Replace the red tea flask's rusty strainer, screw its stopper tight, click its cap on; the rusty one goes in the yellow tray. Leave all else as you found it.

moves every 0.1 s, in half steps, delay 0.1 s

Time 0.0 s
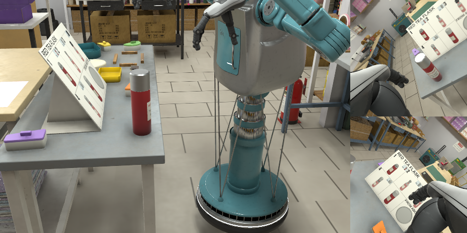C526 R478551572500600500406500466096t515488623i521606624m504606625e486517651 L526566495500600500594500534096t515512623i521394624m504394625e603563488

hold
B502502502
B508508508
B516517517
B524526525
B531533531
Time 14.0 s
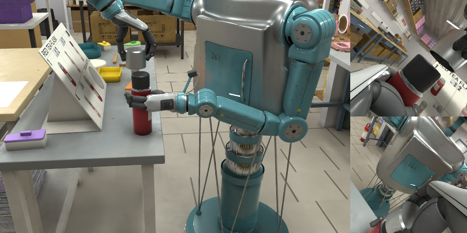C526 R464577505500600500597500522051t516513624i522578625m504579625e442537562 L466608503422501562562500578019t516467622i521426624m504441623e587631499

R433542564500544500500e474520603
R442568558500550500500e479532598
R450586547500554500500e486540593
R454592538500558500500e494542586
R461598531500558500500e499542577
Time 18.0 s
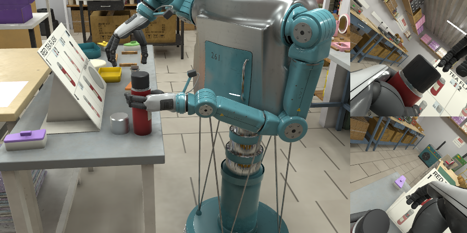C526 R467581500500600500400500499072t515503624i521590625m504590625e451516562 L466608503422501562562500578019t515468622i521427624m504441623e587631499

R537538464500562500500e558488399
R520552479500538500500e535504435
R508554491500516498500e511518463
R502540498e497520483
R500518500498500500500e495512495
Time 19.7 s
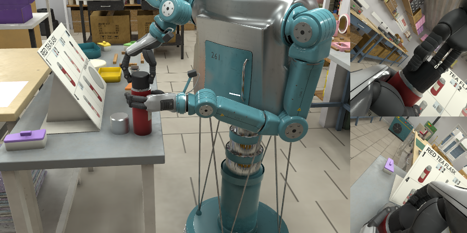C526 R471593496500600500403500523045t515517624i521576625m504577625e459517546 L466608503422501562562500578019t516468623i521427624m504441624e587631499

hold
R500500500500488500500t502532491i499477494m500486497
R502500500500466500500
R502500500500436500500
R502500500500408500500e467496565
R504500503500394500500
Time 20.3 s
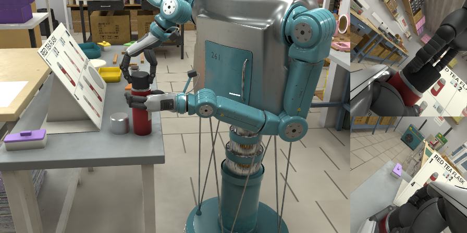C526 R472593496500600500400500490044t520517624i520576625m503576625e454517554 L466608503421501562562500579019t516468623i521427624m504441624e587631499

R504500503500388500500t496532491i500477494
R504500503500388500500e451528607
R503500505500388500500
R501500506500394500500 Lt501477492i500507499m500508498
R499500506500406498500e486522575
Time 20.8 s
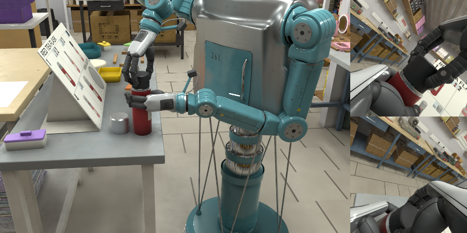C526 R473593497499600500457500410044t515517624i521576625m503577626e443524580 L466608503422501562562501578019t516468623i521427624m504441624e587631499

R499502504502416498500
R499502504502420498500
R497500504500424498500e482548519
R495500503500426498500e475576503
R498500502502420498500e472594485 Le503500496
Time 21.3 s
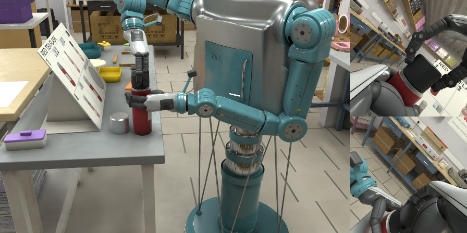C526 R472592498499600500531500405044t514517624i521576625m503577626e439535587 L465608503422501562562501578019t516468623i521428624m504440624e587631499

R498502502502410498500
R495502503502400500500
R495500503500392500500 Lm500510496
R496500501500388500500
R496500499502388500500
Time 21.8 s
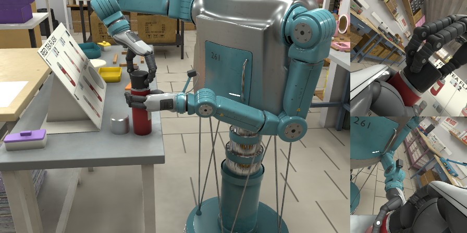C526 R472592499500600499593499464044t514517624i521576625m503577626e437549571 L465608503422501562562500578019t516468623i521428624m504441624e586631499

R496500499502388502500e526496397
R496500497500388502500e533486401
R496500497500388502500e540482408
R496500497502388502500t503532491m501486496e544468419
R498500498502412502500e538458442
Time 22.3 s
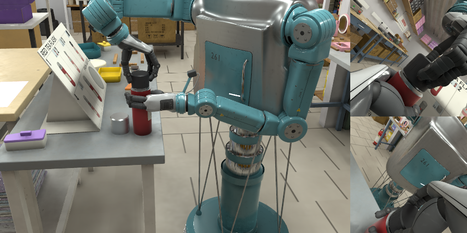C526 R471592498501600499572500569044t514517624i521575625m503577626e446546547 L465608503422501562562501578019t516468623i521428624m504441624e587631499

R498500498502456502500
hold
hold
R500500500
Rt501517497i499489498m501493498
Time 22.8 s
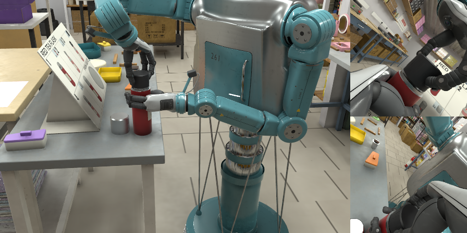C526 R470592498500600500557500582044t514517624i521575625m504577625e449543543 L465608503422501562562501578019t516468623i521428624m504441624e587632499

Rt501500500i500500501m500499500
Rt500499500i500501500m500501500
Rt500499500i500501500m500502500
Rt500499500i500502500m500502500
Rt500498500i500502500m500503500
Rt500492500i500508500m500507500
Rt500494500i500507500m500506500
Rt501497500i500504500m500503500
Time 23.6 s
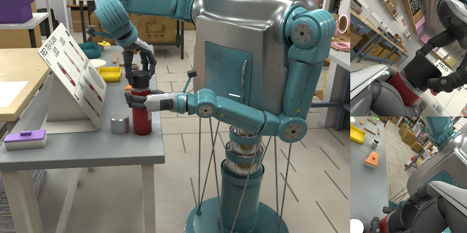C526 R470592498500600500557500582061t514509625i521584626m504585626e449543543 L465608503422501562562501578019t516468623i521428624m504441624e587632499

hold
R500500500498526500500
R502500502498572500500e475496546
R501500504500604500500
R501500504500616500500e462492592
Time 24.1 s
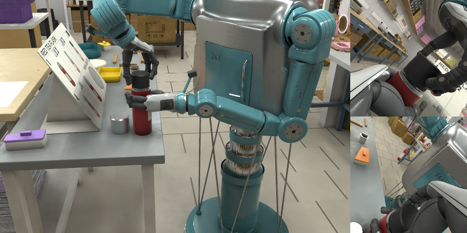C526 R471592498499600500587501549061t515509625i521585626m504585626e444543552 L465608503422501562562501578019t516468623i521428624m504441624e587631498

R504502503500618498500
R504498503500620498500e473484609
R504498501498618500500
R504500501498618500500e495468599 Le500502500
R504500499498610498500
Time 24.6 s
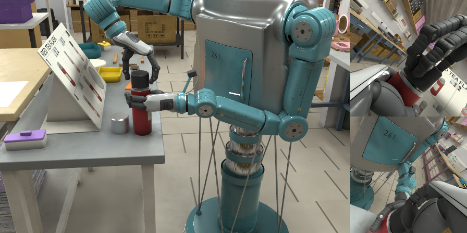C526 R472593498498600501584502446061t515509625i521585626m504585626e438537578 L465608503422501562562501578019t516468623i521428624m504441624e587631498

R504498499498596498500e514450556 Lt501478493i499507499m501509497
R504498499498584500500
R502498498498576500500e534418515
R502498498498570500500
R502500498498566500500
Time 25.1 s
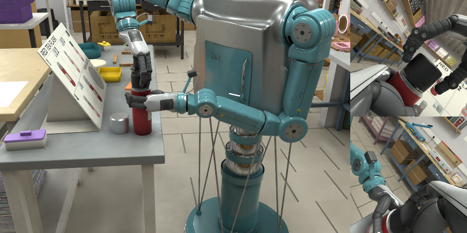C526 R472592498499600500528501404061t515509625i521585626m504585626e445519586 L465608503422501562562500578019t516468623i520428623m504441624e587631498

R502502498500564498500e515474487
R500500498500574498500e489520482
R496500497500586500500e478540465
R497498495498594502500e494520438
R499498494498604500500
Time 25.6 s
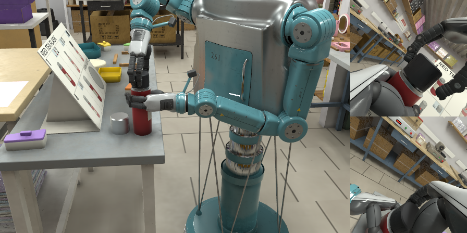C526 R472592498500600501461501408061t515509625i521585626m504585626e445520577 L465608503422501562562501578019t516468623i520428623m504441624e587631498

R499500494500614500500e542468390
R497500495502618500500
R496500497502620502500e555480394
R496500501502620500500
R498500502502600500500
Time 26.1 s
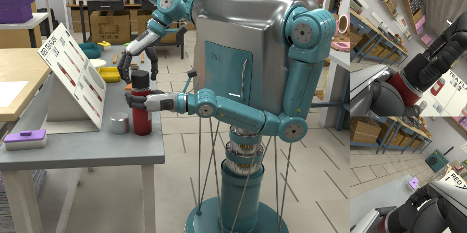C526 R471592497500600500400500499061t515509625i521585626m504585626e457515551 L465608503422501562562500578019t516468623i520428623m504441624e587631498

R500500500502554500500
R500502500502518500500
hold
R502500500500500500500
hold
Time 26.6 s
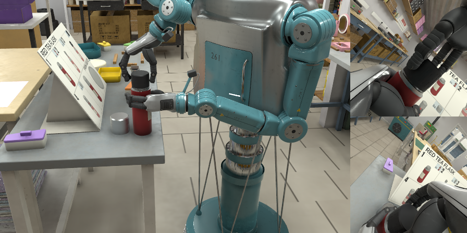C526 R471592497500600500403500524061t515509625i521585626m504585626e460516546 L465608503422501562562500578019t516468623i520428623m504441624e587631498

R500500500
Rt500505500i500497500m500495500
Rt500510500i500491500m500490500
Rt500512500i500489500m500488500
Rt500511500i500488500m500487500
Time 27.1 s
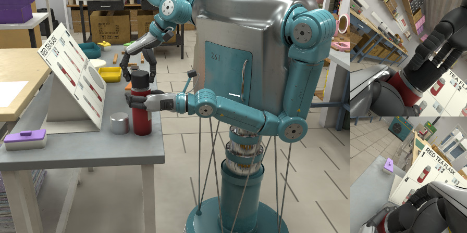C526 R471592497500600500403500523048t515515625i521578626m504577626e460516546 L465608503422501562562500578019t516468623i520428623m504441624e587631498

Rt500501499i500498499m500498499 Lt500478493
Rt501515497i500491498m501495498
Rt502528493i499484496m501492496
Rt502534491i499480495m501489496
R500500500500482500500t502532492
R500500500500438500500t502533491i499478494m500486496e482488539
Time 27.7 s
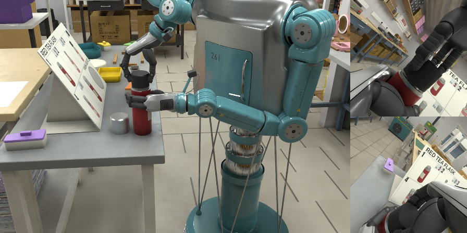C526 R471592497500600500402500519045t516516624i521576625m504576625e459516547 L465608503422501562562500578019t515468623i520429623m504441624e587631498

R500498500500400500500i499478495
R502498500500384500500
R502500500500382500500e448518602
R504500501500382500500
R504500503500386500500e457536608
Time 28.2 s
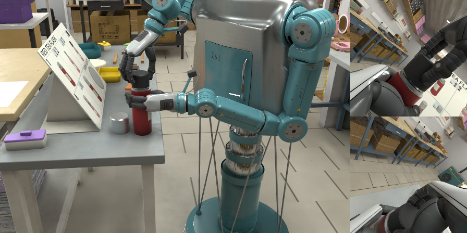C526 R472592497499600501432500427044t516516624i521575625m503576625e447518570 L466608503422501562562500578019t515468623i520429623m504441624e587631498

R501500504498396498500e472534592
R502500502498406498500
R500500502500414498500e489522549
R500500502500422500500
R500500500500426500500e479552516
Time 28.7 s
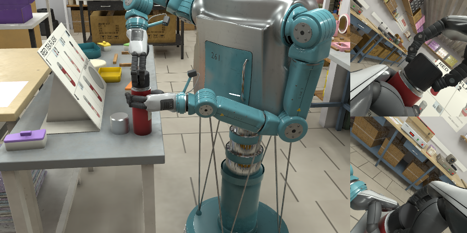C526 R472592497499600500516500401044t516516624i521575625m503576625e442525586 L466608503422501562562501578019t515468623i520429623m504441624e587631499

R500500502500424500500e471582503
R498500502500418500500
R498500502500412500500
R500500502500402500500
R498500502500390500500e499536422
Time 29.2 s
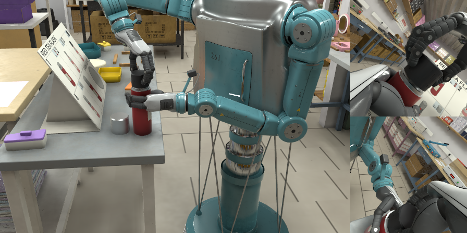C526 R472592498500600500577500436044t516516624i521575625m503576625e437543580 L465608503422501562562500578019t515468623i520429623m504441624e587631499

R498500502500384500500
R498500500500382500500e518514397
R498500500500382502500
R498500500500382502500
R498500500502382502500e543490404
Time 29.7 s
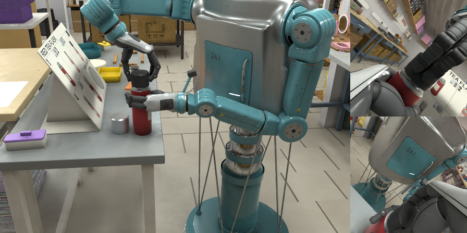C526 R471592498502600499588499547044t516516624i521575625m503576625e442548555 L465608503422501562562500578019t515468623i520429623m504441624e587631499

R498500500502384502500e548456420
R498500500502420502500t501533491m501488497e536456448
R498500500502466502500
R498500502
hold
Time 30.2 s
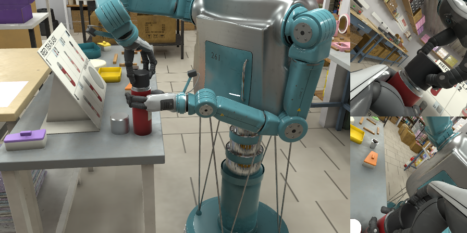C526 R471592498501600500557499582044t516516624i521575625m503576625e449542543 L465608503422501562562500578019t515468623i520429623m504441624e587631499

Rt500529493i500482496m501489497
Rt500512498i500492499m500495499
Rt501500500i500501500m500501500
Rt501499500
Rt500499500i500502500m500502500
Rt500499500i500502500m500502500
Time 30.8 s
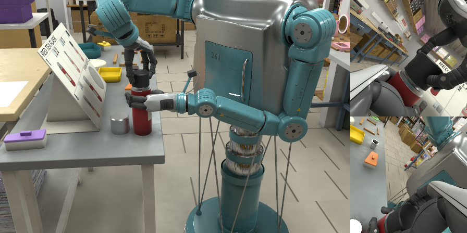C526 R471592498500600500557499582050t515513624i521577626m503578626e449541543 L465608503422501562562500578019t515468623i520429623m504441624e587631498

Rt500496500i500504500m500504500
Rt500493500i500507500m500507500
Rt500496500m501505500
Rt500499500
R500500500500504500500
R500500500498540502500
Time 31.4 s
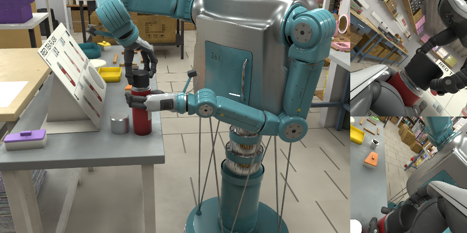C526 R471592498500600501558499581061t515508624i521584626m504584626e449541544 L465608503422501562562500578019t515468623i520429623m504441624e587631498

R502500500498584502500e469500553
R502500502500610500500e463494578
R502500500500616498500
R502500500498618498500e468486604
R502500500498618500500 Le500502502
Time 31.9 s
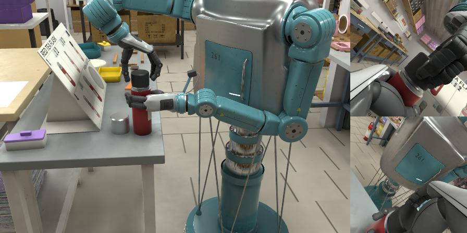C526 R472592498499600500599501513061t515509624i521584626m504584626e440540563 L465608503422501562562500578019t515468623i520429623m504441624e587631498

R502498498498618500500
R500500498498618498500e499464589
R500498498498608498500
R502498498498594498500e521436549
R502498498498584500500
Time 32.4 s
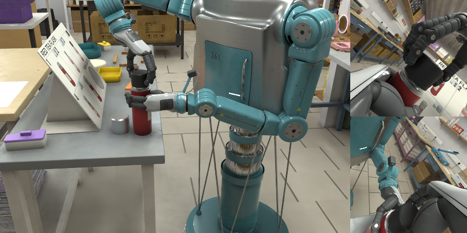C526 R472592498500600501555501416060t515509624i521584626m504584626e441528584 L466608503422501562562500578019t515468623i520428623m504441624e587631498

R502498498498572500500
R502498498498562500500e551410491
R500500500500558500500e546426482
R500500500500558498500e525464486
R500502498500568498500e495508485
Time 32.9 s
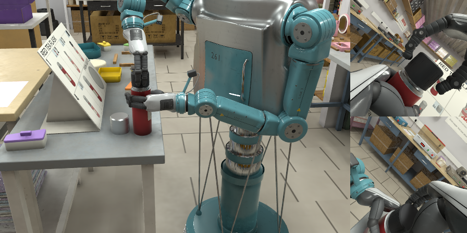C526 R472592497500600500499500400060t515509624i521584626m504584626e451510583 L466608503422501562562500578019t515468623i520428623m504441624e587631498

R499500496500578500500e481528474
R497498495498588502500
R499498496498600500500
R499498496500612500500
R498500498500618500500e557470393
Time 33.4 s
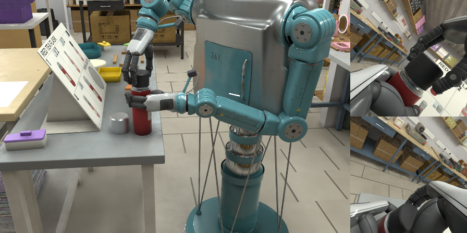C526 R472592497501600500431500427060t515509624i521584626m504584626e453510567 L465608503422501562562500578019t515468623i520429623m504441624e587631499

R498502500500618500500
R498500500500618500500e540510406
R498500502502608500500
R502502502502566500500
R502502500
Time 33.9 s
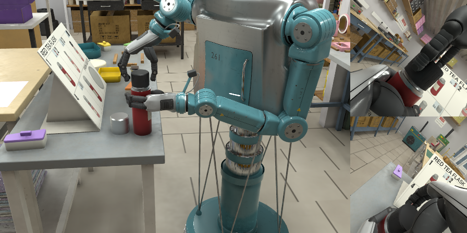C526 R471592497500600499402500522060t515509624i521584626m504584626e463511547 L465608503422501562562500578019t515468623i520429623m504441624e587631499

hold
hold
Rt500504500i500497500m500496500
Rt500510500i500491500m500491500
Rt500512500i500488500m500488500
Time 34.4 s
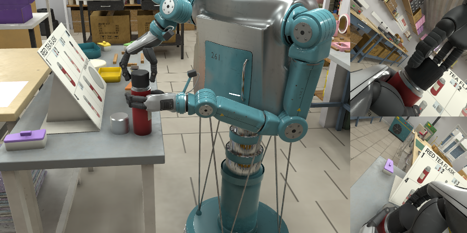C526 R471592497500600500403500523053t515512624i521581626m504580626e464511546 L465608503422501562562500578019t515468623i520429623m504441624e587631498

Rt500511500i500488500m500487500
Rt499500500i500499500m500499500
Rt500514498i499493499m500496498
Rt502527493i499486496m500492496
Rt503534491i499480495m500488496
R500500500500490500500t502532491
R500500500500448500500t502533490i499477494m500486496
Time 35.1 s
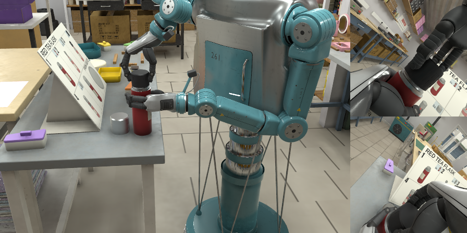C526 R471592496500600500402500520044t516517624i521576625m504577625e463511547 L465608503422501562562500578019t515468623i520429623m504441624e587631499

R502500502500406498500
R502500502500386500500
R504500503500382500500e444516601
R504500503500382500500
R503500505500384500500e451538609
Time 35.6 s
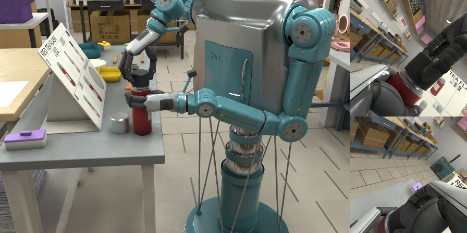C526 R472592497500600500421500438044t516517624i521576625m503577625e450514569 L466608503422501562562500578019t515468623i520429623m504441624e587631499

R501500504500396500500 Lt501478493i501506499m500510496
R501500504500406498500e482522572
R500500502500414498500
R500500502500420498500
R500500502500426498500e471560523
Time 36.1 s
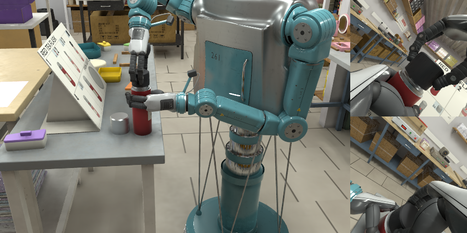C526 R472591497500600500499500400044t516517624i521576625m503577625e444521586 L466608503422501562562501578018t515468623i521429623m504441623e587631499

R500500502500426500500e462594509
R498500502500418500500e461612490
R497500504500410500500e475596471
R497500504500402500500
R498500502502392500500
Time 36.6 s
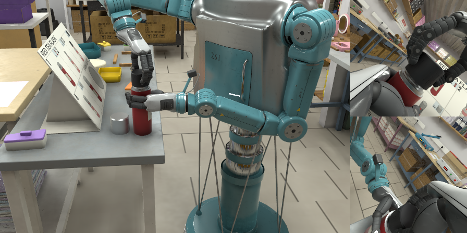C526 R472591498500600500568500426044t515517624i521576625m503577625e437545581 L465608503422501562562500578018t515468623i521429623m504441623e587631499

R498500502502384500500
R496500499500382500500e516516395
R496500499500382502500t501533491e526498395
R498500500500382502500e536486399
R498500500502382502500
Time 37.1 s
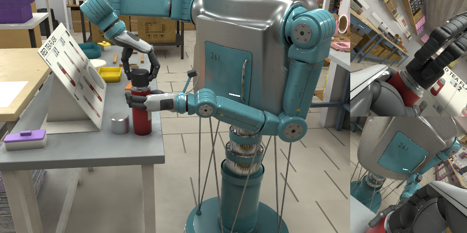C526 R471591498501600500597499523044t515517624i521576625m503577625e442548556 L465608503422501562562500578018t515468623i521429623m504441623e587631499

R498498498501382504500e547466415
R498494498500412502500e539444446
R498488500502458502500
R498480502e513464494
R498474502e507468503
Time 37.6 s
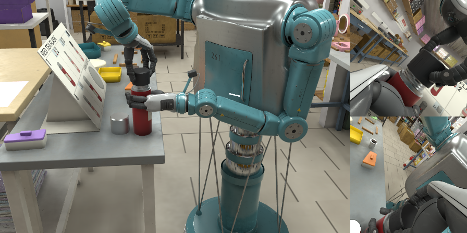C526 R471589498501600501557499582044t515516624i521575625m503576625e450539543 L466608503422501562562500578018t515468623i521429623m504441623e587631499

R500476500e506476503
Re502494500
hold
hold
hold
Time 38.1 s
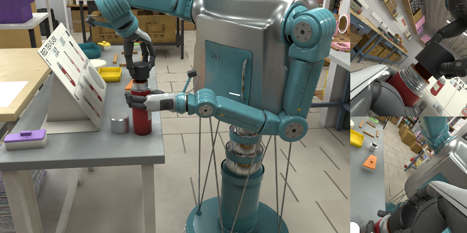C526 R471586498500600500557500582044t514516624i521575625m503576625e450537544 L465608503422501562562501578018t515468623i521429623m504441623e587631498

R498500500
R498496502
R499478506500502500500
R497468518500508500500
R486482552500524500500
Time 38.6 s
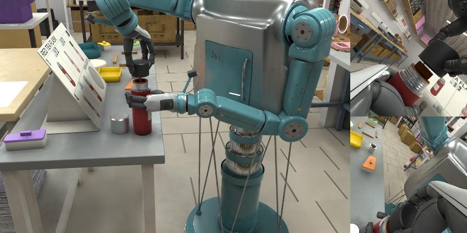C526 R470581501500600500561500579044t514516624i521575625m503576625e450535546 L466608503422501562562500578018t515468623i521429623m504441623e587631498

R478510583498540500500e451498605 Le500502500
R476540595498552500500e448510624
R479562590500560500500e457528626
R481576578500566498500e468540622
R482584572500568498500e481544621
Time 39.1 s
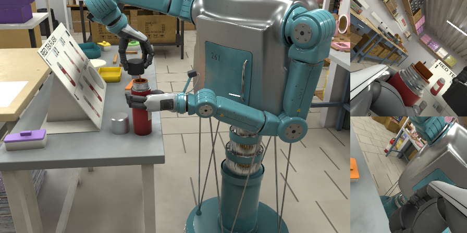C526 R464596523499600500593501538044t514517624i521575625m503576625e438540577 L465608503422501562562500578018t515468623i521429623m504441623e587632498

R484590564500566498500e492546615
R487594559500564500500e502546604
R487598555500560500500e510546596
R489598549500552500500e515542582
R491590537498538500500e513534558
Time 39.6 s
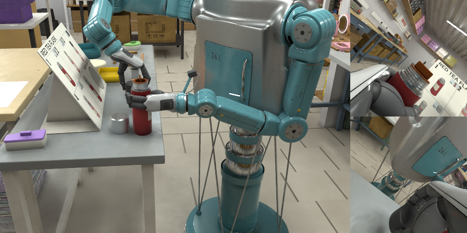C526 R461619537500600500599500488044t514517624i521575625m503576625e439552604 L465608503422501562562500578018t515468623i521429623m504441623e587631498

R494576523498524500500t503534491i499479495m502487497
R496554509500512500500
R499532504
R500514500
hold
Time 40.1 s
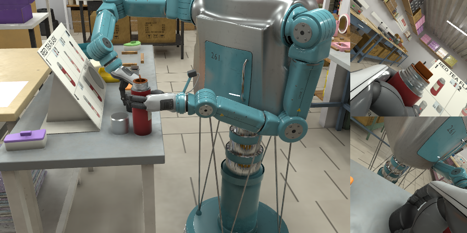C526 R460631540500600500597500476044t514516624i521575625m505577626e440556607 L465608503422501562562500578018t515468623i521429623m504441623e587631498

hold
Rt503525495i499485497m500490498
Rt501507499i500496499m500497499
Rt500499500i500501500m500501500
Rt500499500i500501500m500502500
Rt500499500i500502500m500502500
Rt500498500i500502500m500502500
Rt500494500i500506500m500506500
Rt500490500i500511500m500510500
Rt501493500i500508500m500507500
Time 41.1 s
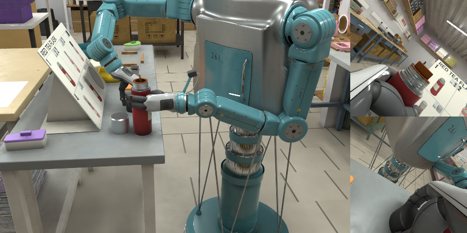C526 R460632540500600500597500477056t514511624i521581625m505582626e440556607 L465608503422501562562500578018t515468623i521429623m504441623e587631498

Rt501497500 Lt502478493
R500494500
R500478500
R500458500
R500438498500498500500
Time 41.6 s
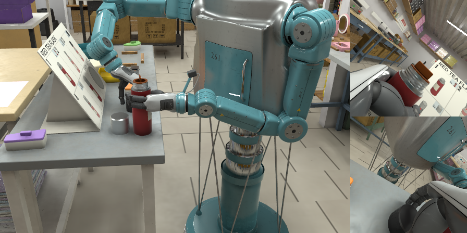C526 R460628540500600500597500477067t515506624i522587625m504588626e440555608 L465608503422501562562501578018t515468623i521429623m504441623e587631498

R502424492500494500500
R506412479500488500500e496466481
R509406465500482500500e491454462
R512408449500480500500
R516416438500478500500
